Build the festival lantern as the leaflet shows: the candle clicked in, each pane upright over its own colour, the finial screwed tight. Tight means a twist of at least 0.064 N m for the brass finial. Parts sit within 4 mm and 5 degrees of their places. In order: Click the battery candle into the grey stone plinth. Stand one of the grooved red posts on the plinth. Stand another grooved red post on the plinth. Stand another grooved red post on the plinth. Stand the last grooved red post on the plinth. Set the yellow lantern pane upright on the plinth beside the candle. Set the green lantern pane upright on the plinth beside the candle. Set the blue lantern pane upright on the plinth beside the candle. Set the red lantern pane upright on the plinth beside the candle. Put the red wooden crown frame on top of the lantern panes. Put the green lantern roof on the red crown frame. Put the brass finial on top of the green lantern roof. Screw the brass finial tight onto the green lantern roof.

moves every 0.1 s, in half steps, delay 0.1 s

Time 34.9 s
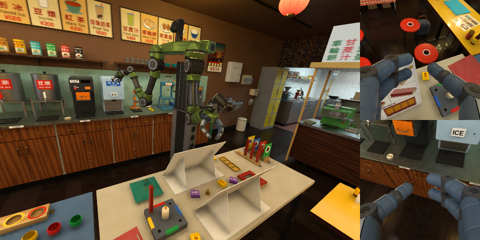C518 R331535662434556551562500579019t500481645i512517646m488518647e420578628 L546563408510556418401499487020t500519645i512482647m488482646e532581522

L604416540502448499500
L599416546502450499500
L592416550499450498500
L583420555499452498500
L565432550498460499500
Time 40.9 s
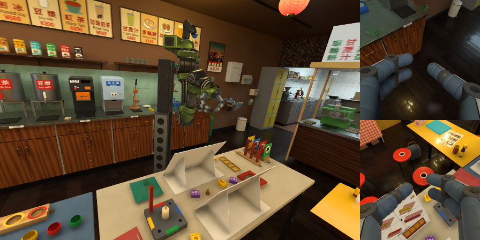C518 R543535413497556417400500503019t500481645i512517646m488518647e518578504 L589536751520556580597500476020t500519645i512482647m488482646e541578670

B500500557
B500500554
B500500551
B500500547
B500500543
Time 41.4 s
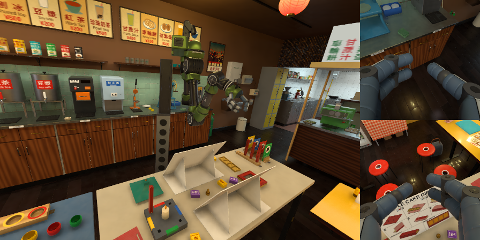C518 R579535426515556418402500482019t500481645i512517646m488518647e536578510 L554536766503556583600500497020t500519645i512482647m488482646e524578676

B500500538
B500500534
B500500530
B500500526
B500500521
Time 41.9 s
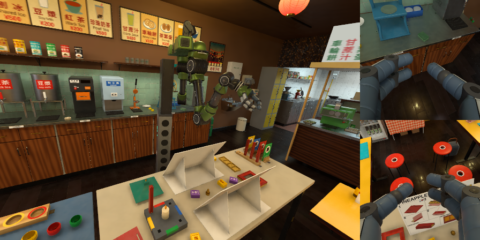C518 R601535438526556421405500469019t500481645i512517646m488518647e547578515 L529536772491556582599500511020t500519645i512482647m488482646e512578679

B500500517
B500500513
B500500508
hold
B502501501
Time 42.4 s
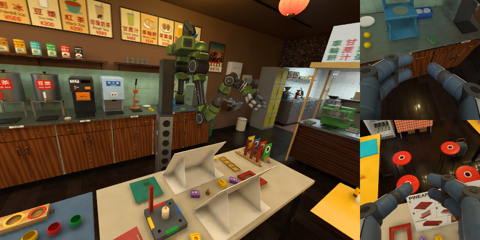C518 R610535444531556423407500463019t500481645i512517646m488518647e551578518 L519536773487556582599500516020t500519645i512482647m488482646e506578679

B507503500
L498500501 B513504500
B518506500
B523508500
B529511499
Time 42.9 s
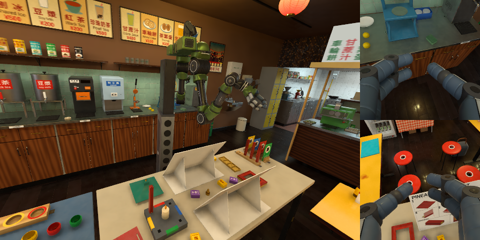C518 R614535447531556423407501463019t500481645i512517646m488518647e555578521 L522535775487556582599499517020t500519645i512482647m488482646e510578682

B534512499
B538514500
B542515500
B547517500
B551518500
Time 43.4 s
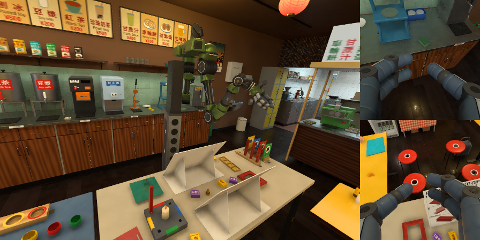C518 R630535458531556423407500463019t500481645i512517646m488518647e571578532 L538536787487556582599499516020t500519645i512482647m488482646e526578693

B554519499
B557520499
B560521500
B562522500
B564523499
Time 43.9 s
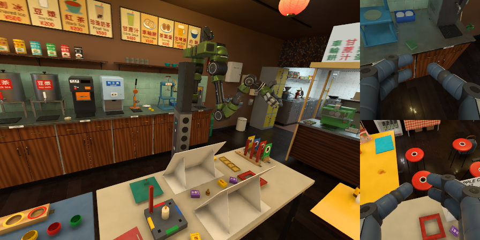C518 R655535476531556423407500463019t500481645i512517646m488518647e596578550 L564536805487556582599499516020t500519645i512482647m488482646e552578711

B565524499
B566524500
B567524500
B567523500
B566523499
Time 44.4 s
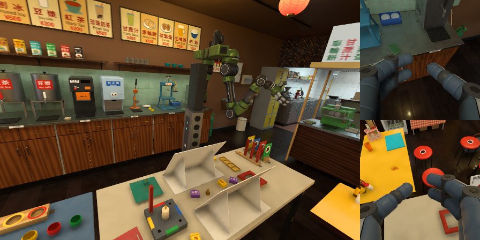C518 R685535497530556423407500463019t500481645i512517646m488518647e627578571 L595536826487556582599500516020t500519645i512482647m488482646e582578732

B565523499
B563523500
B561522500
B559521500
B557520499
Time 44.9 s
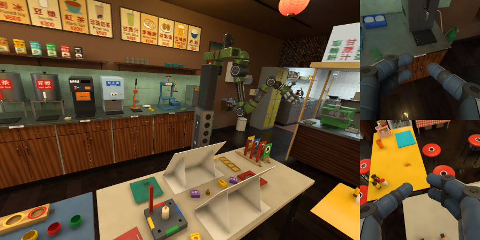C518 R715535518530556423407500464019t500481645i512517646m488518647e656578591 L625536847487556582599500516020t500519645i512482647m488482646e612578753

B554519499
B550518500
B546517500
B542515500
B538513499
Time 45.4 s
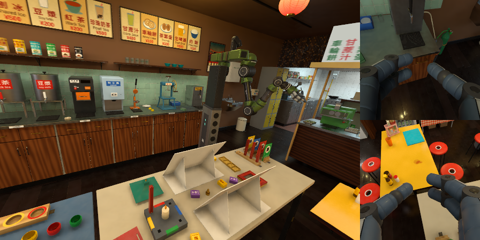C518 R740535534530556423407500464019t500481645i512517646m488518647e680578608 L650536864487556582599500516020t500519645i512482647m488482646e637578770

B533512500
B528510500
B523508500
B517506500
B511505500
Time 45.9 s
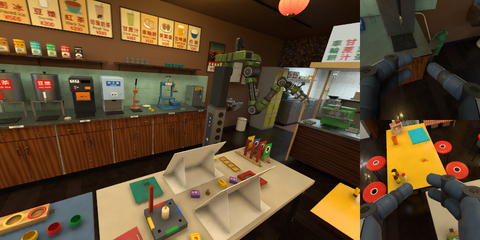C518 R754535544530556423407500464019t500481645i512517646m488518647e695578618 L665536874487556582599500516020t500519645i512482647m488482646e651578780

B506502500
hold
hold
hold
hold
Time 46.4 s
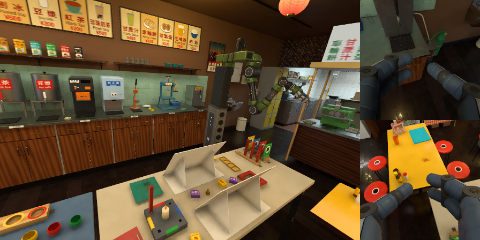C518 R756535546530556423407500464019t500481645i512517646m488518647e698578620 L667536875487556582599499516020t500519645i512482647m488482646e654578782

hold
hold
hold
hold
hold
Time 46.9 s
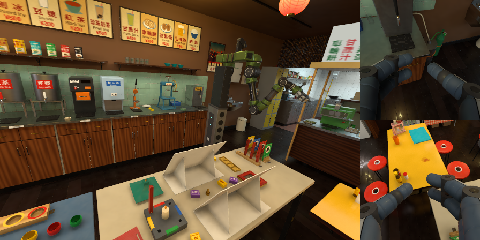C518 R757535546530556423407500464019t500481645i512517646m488518647e698578620 L667536875487556582599500516020t500519645i512482647m488482646e654578782

hold
R498506499e500506500 L498506499e500506500
R498518501e500518500 L498518501e500518500
R498534501e500534500 L498534501e500534500
R498548501e499546502 L498548501e499546498
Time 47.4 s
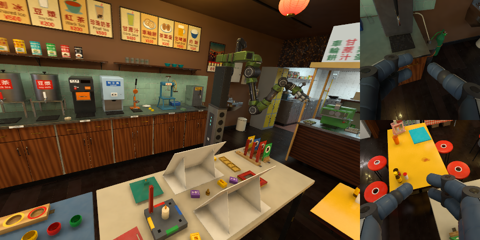C518 R756536546530556423407500464019t500481645i512517646m488518647e698579620 L667537875487556582599500516020t500519645i512482647m488482646e654579781

R498560499e494556508 L498560499e499556490
R498562499e494558508 L498562499e499558490
R498560499e497556505 L498560499e500556494
R498554499e500554500 L498554499e499554498
R498552499e500554500 L498554499e500554500
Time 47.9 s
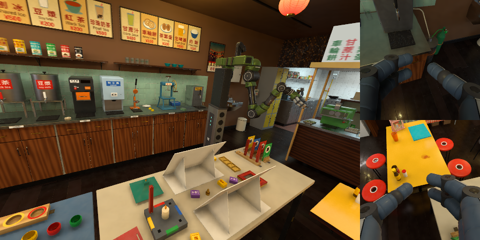C518 R757548546530556423407500464019t500481645i512517646m488518647e697589621 L667548875487556582599500516020t500519645i512482647m488482646e654589780

R498552499e500554500 L498554499e500554500
R498554499e500554500 L498554501e500554500
R498554499e500554500 L498552501e501554502
R498552501e500554500 L498552501e501554502
R498552501e500554500 L498552499e501554502
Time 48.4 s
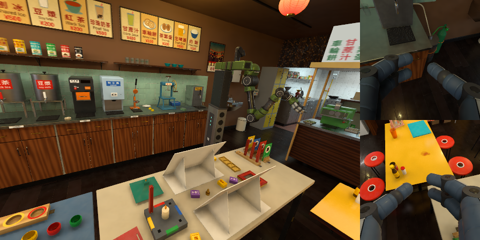C518 R757560546530556423407500464019t500481645i512517646m488518647e697600622 L667560875487556582599500516020t500519645i512482647m488482646e654601780

R498552501e501554498 L498552499e501554502
R498554499e500554500 L498554499e501554502
R498552499e501554498 L498552499e501554502
R498546499e504552493 L498546499e500552508
R498534499e507542490 L498534499e500542515
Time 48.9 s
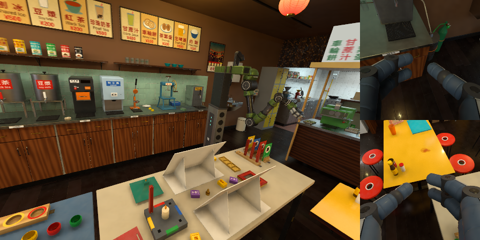C518 R757571546530556423407500464019t500481645i512517646m488518647e697612622 L667571875487556582599500516020t500519645i512482647m488482646e654612780

hold
hold
hold
hold
R492514486502506501500t500492500i500509500m500508500
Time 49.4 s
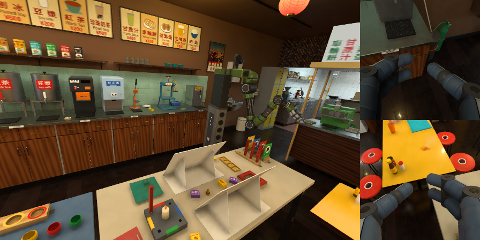C518 R757575546530556423407500464019t500481645i512517646m488518647e698617620 L667575875487556582599500516020t500519645i512482647m488482646e654617782

R485526471502514501500
R470544455503526503500t500493500
R456556448504534505500
R436564452504542505500
R422566462503546503500
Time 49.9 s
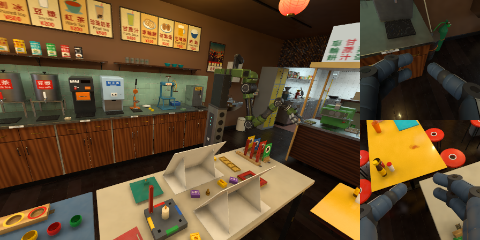C518 R751582539517558420403499478036t500473645i512526646m488526647e696618622 L667575875487556582599500516020t500519645i512482647m488482646e654617781

R408564477501548502500 L496500501
R399560488499548502500
R391556499497550503500
R389554506497550503500
R386554511497550503500
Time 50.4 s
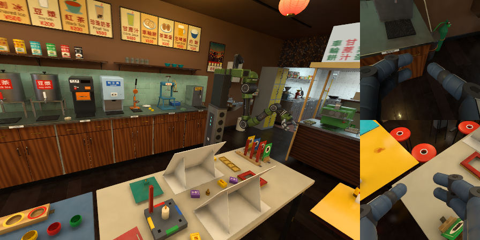C518 R731595535489558420401497512036t500473645i512526646m488526647e688621633 L667575875487556582599500516020t500519645i512482647m488482646e654617782

R384552515497548503500
R381552520497548503500
R380550523497550503500
R379548529497550503500
R379546534497550503500
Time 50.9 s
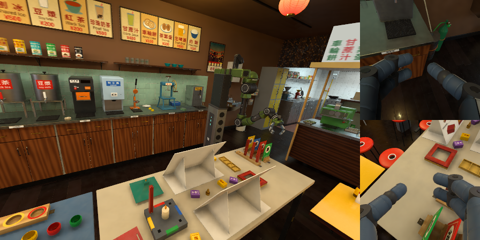C518 R706606538461556427411496545036t500473645i512526646m488526647e680622648 L667575875487556582599500516020t500519645i512482647m488482646e654617782

R378544540496550501500
R380544546496548501500
R387542554497548503500
R395542560497548503500
R412542563495546504500
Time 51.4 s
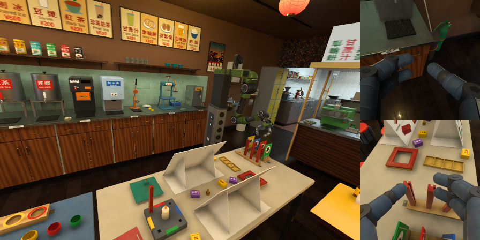C518 R681615548437554444432497573036t500473645i512526646m488526647e674620662 L667575875487556582599500516020t500519645i512482647m488482646e654617782

R430542560493542506500
R453542547493532506500
R472540531495520506500
R486530517499510502500
hold
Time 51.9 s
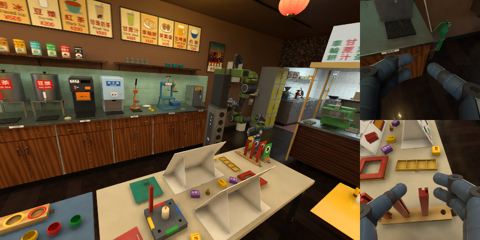C518 R669623559424550459451498587036t500473645i512526646m488526647e669617672 L667575876487556582599500516020t500519645i512482647m488482646e654617782

R498506501500502500500
R499502498
hold
hold
R496514495
R491530492
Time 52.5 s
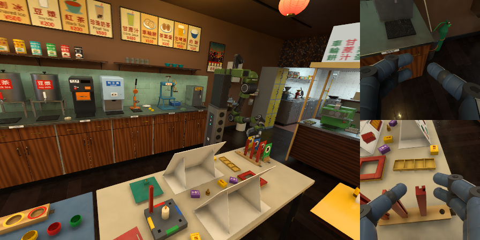C518 R669624559423550459452499588036t500473645i512526646m488526647e669617673 L667575876487556582599500516020t500519645i512482647m488482646e654617782

R486548489500502500500
R485558490t500504500i500496500m500496500
R487558491t500505500m500495500
R492548494i500496500m500495500
R497532497t500505500i500496500m500495500
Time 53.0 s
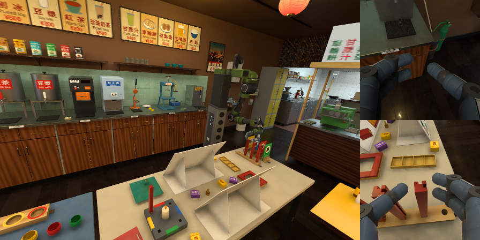C518 R666633558423550460453498588031t500476645i512524646m488523647e670617674 L667575876487556582599500516020t500519645i512482647m488482646e654617782

Rt500505500i500496500m500495500
Ri500496500m500495500
Rt500505500i500496500m500495500
Rt500505500i500496500m500495500
Ri500496500m500494500
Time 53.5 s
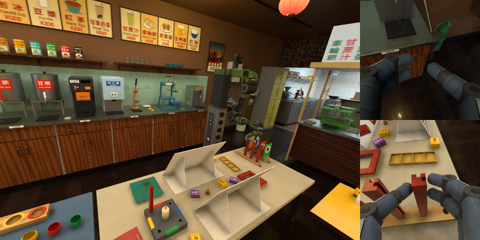C518 R666637558423550460453499588018t500482645i512518646m488516647e670616675 L667575876487556582599500516020t500519645i512482647m488482646e654617782

Rt500499500i500496500m500499499
Rt500501500i500500501m500498499
Rt500508497i500496499m500493498
R499498498t500515494i500492497m500489496
R499490498t500519491i500487494m500485494
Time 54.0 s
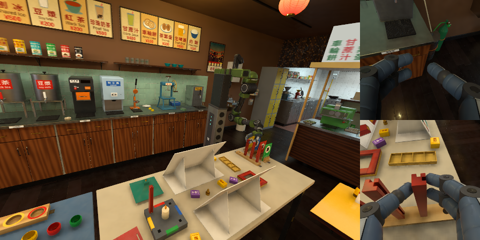C518 R666637558423550460453499588014t500484646i512516647m488515647e670616675 L667575876487556582599500516020t500519645i512482647m488482646e654617782

R499478498
R499460498t500516493m500485494
R499448498
R499448498
R499456498
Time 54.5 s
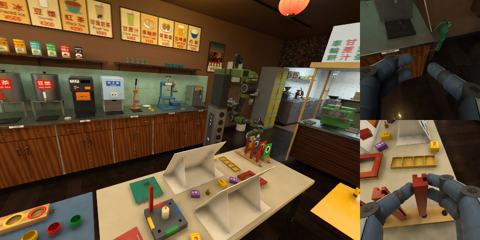C518 R666630558423550460453499588012t500486645i512515646m488515647e670617674 L667575876487556582599500516020t500519645i512482647m488482646e654617782

R498472499
hold
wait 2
R499500498
hold
hold
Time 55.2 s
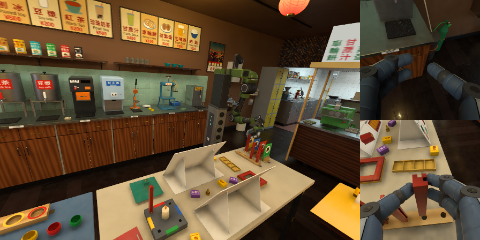C518 R666626558423550460453499588012t500486645i512515646m488515647e670617673 L667575875487556582599500516020t500519645i512482647m488482646e654617782

hold
R501502496
hold
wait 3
R506490498502496499500
R512482499506490500500
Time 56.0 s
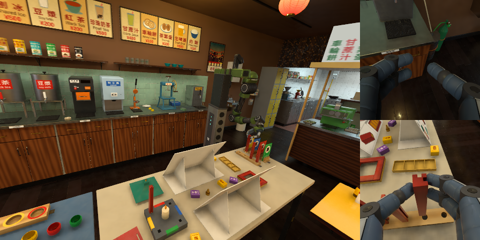C518 R666626557423550460453499588012t500486645i512515646m488515647e670617673 L667575875487556582599500516020t500519645i512482647m488482646e654617782

R522480498513482500500
R532486497517474501500
R546494493520466503500
R555502488520460505500
R561510474518456505500
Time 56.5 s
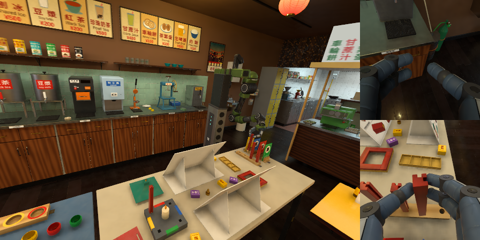C518 R673623557429553453440490579012t500486645i512515646m488515647e670617672 L667575876487556582599500516020t500519645i512482647m488482646e654617782

R563518459516454506500
R559518439516454504500
R553514426515454502500
R543496425515454500500
R535476434515454500500
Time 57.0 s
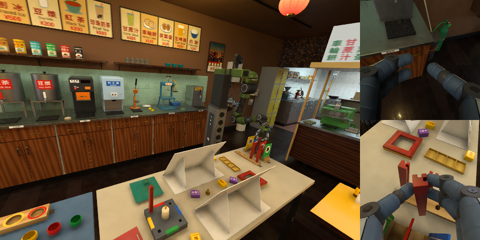C518 R686626546445557439419479554012t500486645i512515646m488515647e673619667 L667575876487556582599500516020t500519645i512482647m488482646e654617782

R527458448514452498500
R522450460514452498500t500515494i500487494m500484493
R523454464510452497500
R528462460504452499500
R535470456497452497500
